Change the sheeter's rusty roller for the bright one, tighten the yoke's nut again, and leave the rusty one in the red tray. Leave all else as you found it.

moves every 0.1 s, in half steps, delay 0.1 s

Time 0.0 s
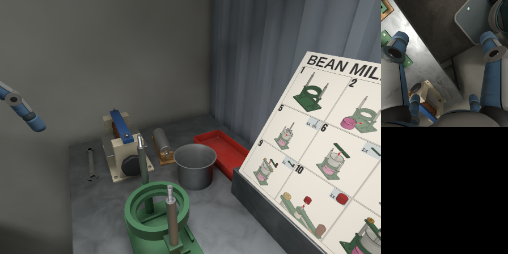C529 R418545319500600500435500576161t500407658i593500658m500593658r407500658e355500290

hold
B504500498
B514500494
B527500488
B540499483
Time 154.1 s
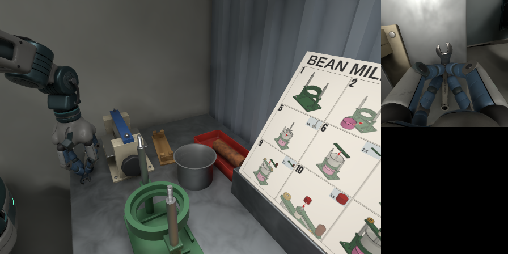C529 R422605381501600500410501543014t500488660i516500659m500520658r482500658e410500323

Rt500508495i491500495m500494497r506500497
Rt500511493i486500492m500489495r511500494
Rt500514492i482500490m500486494r514500493
Rm500489495
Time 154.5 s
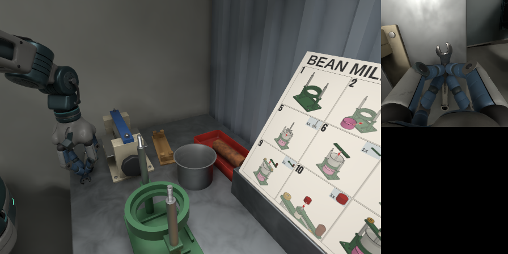C529 R422605381501600500409501542010t500488659i516500659m500517656r486500656e410500323

hold
R498518500500500502500
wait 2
R498508500t500519489i474500484m500481489r519500489
R498498500t500526483i464500475m500471481r528500481
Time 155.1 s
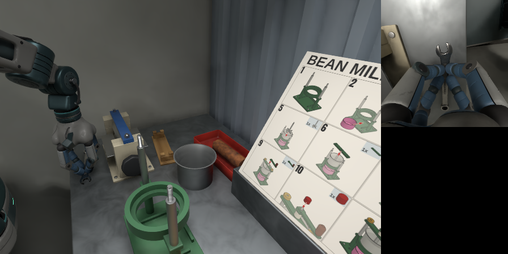C529 R422605381501600500410500543010t500488659i516500659m500517656r486500656e410500323

R498484500t500527483m500470480r529500480
R498468500i463500474
R500452500
R504438501
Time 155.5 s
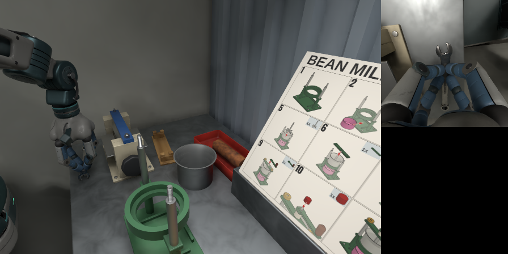C529 R422601381500600500409500542010t500488659i516500659m500517656r486500656e410500320

R516424502500494500500
R531414507500486500500
R551414512502468502500
R562416516504452503500
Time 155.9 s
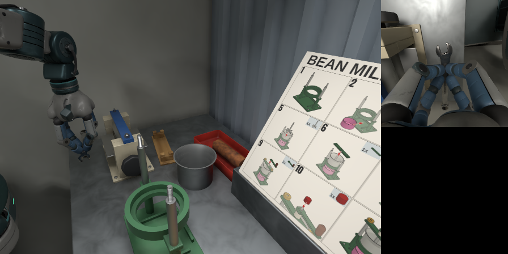C529 R426584382500600501407500535010t500488659i516500659m500517656r486500656e409499315

R569422515504444503500
R568432517504444503500
R561464513502458500500
R549498510502476500500
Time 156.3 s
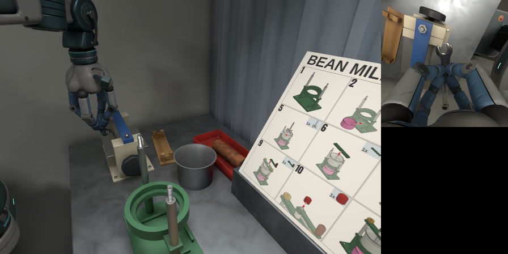C529 R440568385497600503400497498010t500488659i516500659m500517656r486500656e411499318

R527520506502490500500
R512526504
R502518500500500498500
hold
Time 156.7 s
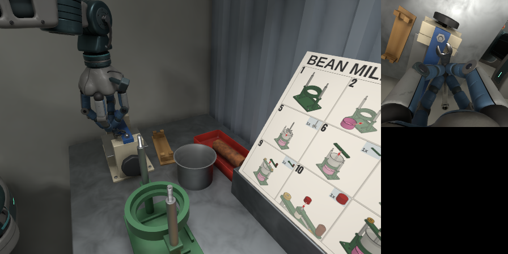C529 R445572386497600504400497491010t500488659i516500659m500517656r486500656e414500321

hold
hold
R500500500500498500500
R503500496500494500500
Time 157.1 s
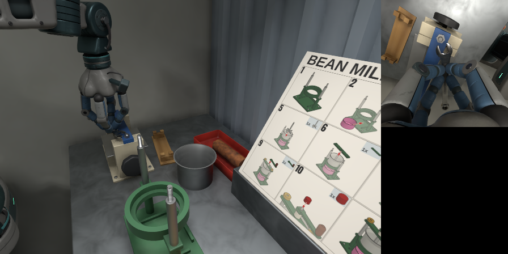C529 R445572386497600504400498491010t500488659i516500659m500517656r486500656e414500321

R505502495500492500500
R507502495
R507500497
R509500497
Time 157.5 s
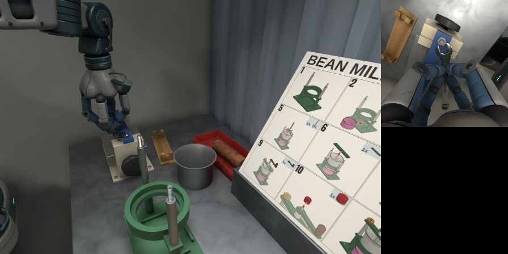C529 R446573386497600503401498487010t500488659i516500659m500517656r486500656e414500321

R511500496
R513500496
R513500496
R517500495
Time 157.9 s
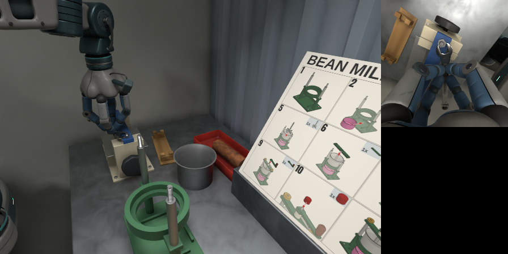C529 R447573385497600503401497487009t500488659i516500659m500517656r486500656e414500321

R519500495
R502500500
R502500500
hold
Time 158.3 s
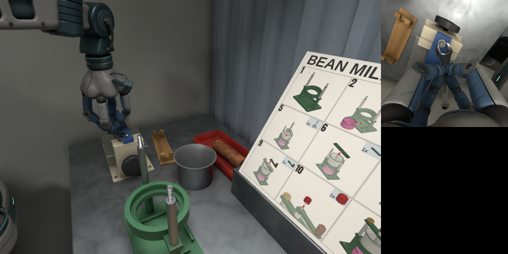C529 R447573385497600504401497487009t500488659i516500659m500517656r486500656e414500321

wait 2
R504500501
hold
R502500502
R497498504
R493498505
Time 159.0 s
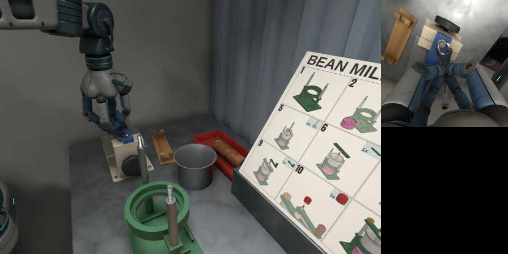C529 R447573385497600503401497488009t500488659i516500659m500517656r486500656e414500321

R491500505
R495500503
hold
hold
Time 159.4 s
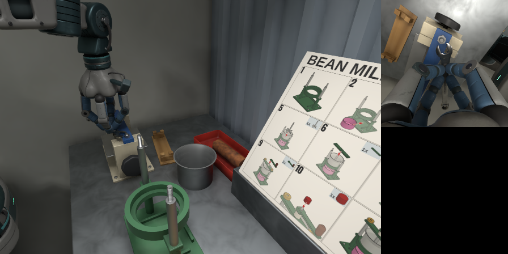C529 R446573386497600503401498487009t500488659i516500659m500517656r486500656e414500321

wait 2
R500500498
R503500496
R505500495
R507500495
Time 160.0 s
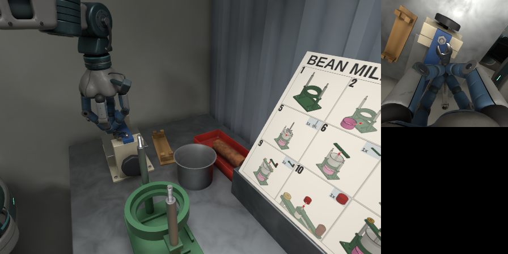C529 R446573386497600503401498487009t500488659i516500659m500517656r486500656e414500321

R509500495
R509500495
R511498496
R515498494
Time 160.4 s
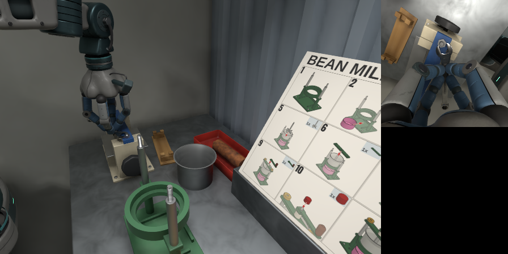C529 R447573385497600503401497487009t500488659i516500659m500517656r486500656e414500321

R517500493500502500500
R502500498500500500500 B500500500
R502500500
hold
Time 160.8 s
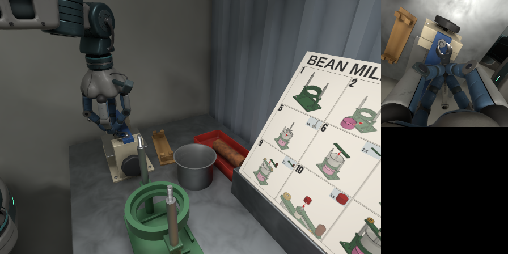C529 R447573385496600504401497487009t500488659i516500659m500517656r486500656e414500321

hold
hold
hold
R500500502500502498500
R497500504
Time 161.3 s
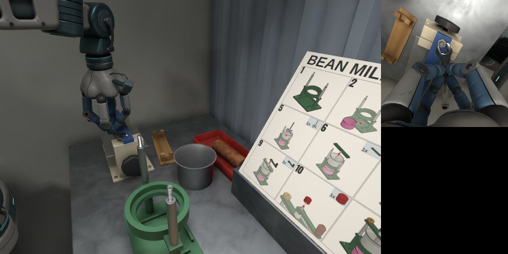C529 R447573385497600503401497487009t500488659i516500659m500517656r486500656e414500321

R493500503
R491500503
R495498503
hold
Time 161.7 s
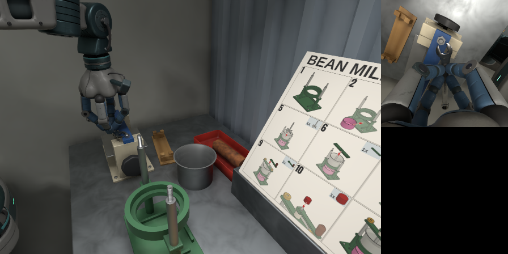C529 R446573386497600503401498488009t500488659i516500659m500517656r486500656e413500321

R500500500
hold
hold
R502498500500502500500
R504498501500508500500
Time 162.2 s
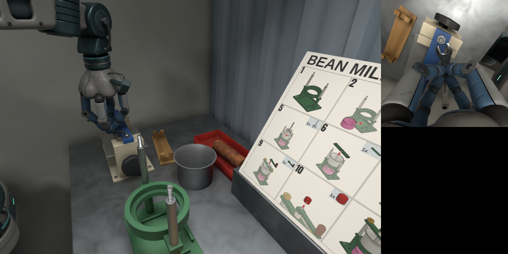C529 R445573386497600503401498488009t500488659i516500659m500517656r486500656e413500321

R506500501500508500500
R506500499
R507500497
R509500495
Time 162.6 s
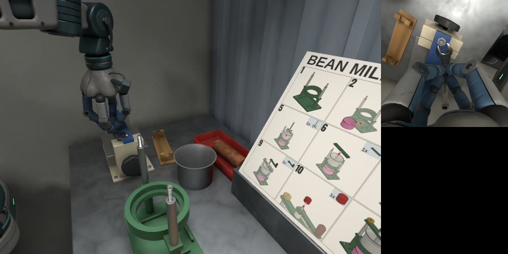C529 R447573386497600503400498491009t500488659i516500659m500517656r486500656e414500321

R509500495
R511498494
R515498494
R517500493500502500500
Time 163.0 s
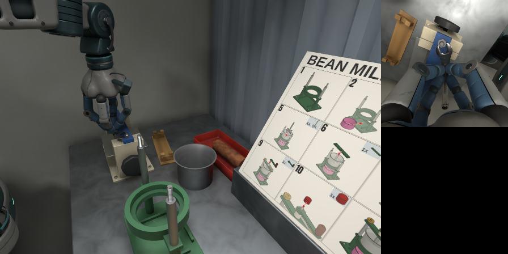C529 R447573386497600503400497491009t500488659i516500659m500517656r486500656e414500321

R502500498500500500500 B500500500
hold
hold
hold
